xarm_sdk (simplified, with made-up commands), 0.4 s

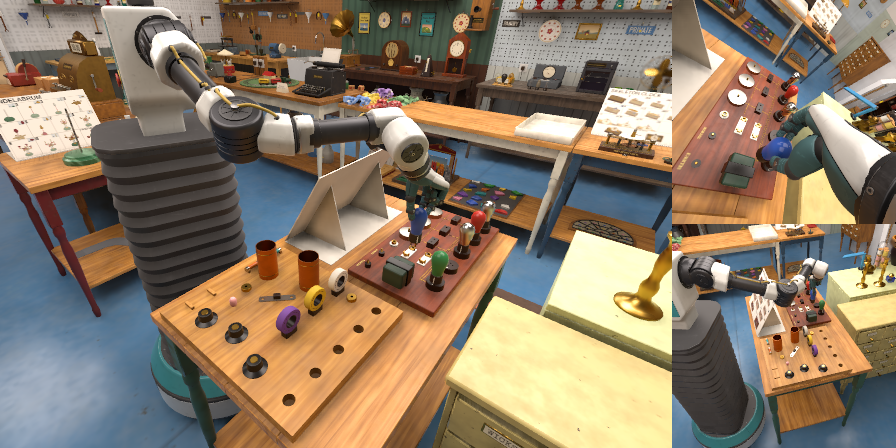R 432 -624 198, 0 0 -100, 99 16 0, 29, tips 16 23 124, 24 66 125, 6 69 125, -10 43 56, -22 42 51. Base. Camera -121 -1137 597, 45 73 -51, 85 -52 1
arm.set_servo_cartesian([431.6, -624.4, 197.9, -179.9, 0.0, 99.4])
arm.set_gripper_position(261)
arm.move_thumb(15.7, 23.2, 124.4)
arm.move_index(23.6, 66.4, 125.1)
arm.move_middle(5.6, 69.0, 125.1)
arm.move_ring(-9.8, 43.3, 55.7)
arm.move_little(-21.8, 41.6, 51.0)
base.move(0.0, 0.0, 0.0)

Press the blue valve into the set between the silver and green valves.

arm.set_servo_cartesian([431.3, -625.4, 197.5, -179.9, 0.0, 99.4])
arm.set_gripper_position(131)
arm.move_thumb(16.6, 38.4, 120.6)
arm.move_index(22.7, 60.0, 123.4)
arm.move_middle(6.0, 61.5, 122.8)
arm.move_ring(-9.9, 43.6, 55.6)
arm.move_little(-21.4, 41.5, 51.4)
base.move(73.8, 26.1, 0.0)
